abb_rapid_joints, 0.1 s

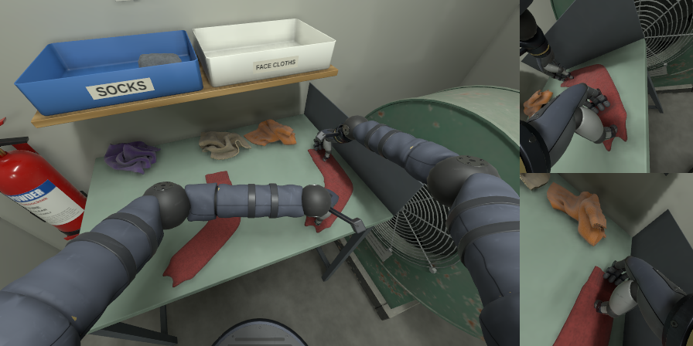R joints 74 27 -94 43 87 -35 2, 747 -245 818, 0 0 -100, 96 27 0, 48, tips 15 16 124, 21 78 125, 4 78 125, -12 79 122, -28 81 110. L joints 62 -3 -92 84 31 -64 59, 464 -195 816, 0 0 -100, -79 61 0, 39, tips 15 -20 124, 21 -74 125, 4 -74 125, -12 -74 122, -27 -76 109. Torso joints 691. Base. Head 0 49. Camera 128 0 1400, 66 0 -75, 0 -100 0
T_ROB_R: MoveAbsJ [74.4,26.7,-94.2,43.0,87.2,-35.3,2.1], vmax, fine, tool0;
T_ROB_R: g_MoveTo 47.6;
T_ROB_R: Set_thumb [15.2,15.5,124.4];
T_ROB_R: Set_index [20.8,78.5,125.1];
T_ROB_R: Set_middle [4.2,77.8,125.1];
T_ROB_R: Set_ring [-12.1,78.8,121.9];
T_ROB_R: Set_little [-27.7,81.0,109.5];
T_ROB_L: MoveAbsJ [62.2,-2.9,-92.0,83.7,31.3,-64.4,58.5], vmax, fine, tool0;
T_ROB_L: g_MoveTo 39.2;
T_ROB_L: Set_thumb [15.1,-20.0,124.1];
T_ROB_L: Set_index [21.1,-74.4,125.1];
T_ROB_L: Set_middle [4.3,-74.0,124.8];
T_ROB_L: Set_ring [-12.5,-73.7,121.7];
T_ROB_L: Set_little [-27.4,-75.7,109.2];
Set_torso [691.1];
Set_base [0.0,0.0,0.0];
Set_head [0.0,48.6];

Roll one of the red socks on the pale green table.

T_ROB_R: MoveAbsJ [74.5,27.5,-94.5,44.4,86.5,-35.2,3.1], vmax, fine, tool0;
T_ROB_R: g_MoveTo 40.2;
T_ROB_R: Set_thumb [15.2,19.4,124.4];
T_ROB_R: Set_index [20.8,73.6,125.0];
T_ROB_R: Set_middle [4.2,72.9,125.1];
T_ROB_R: Set_ring [-12.1,73.9,121.9];
T_ROB_R: Set_little [-27.7,77.1,109.5];
T_ROB_L: MoveAbsJ [62.2,-3.1,-91.9,83.0,31.7,-64.3,58.2], vmax, fine, tool0;
T_ROB_L: g_MoveTo 32.7;
T_ROB_L: Set_thumb [15.2,-23.3,124.1];
T_ROB_L: Set_index [21.1,-70.5,125.1];
T_ROB_L: Set_middle [4.3,-70.1,124.8];
T_ROB_L: Set_ring [-12.5,-68.8,121.7];
T_ROB_L: Set_little [-27.4,-70.8,109.2];
Set_head [0.1,48.5];
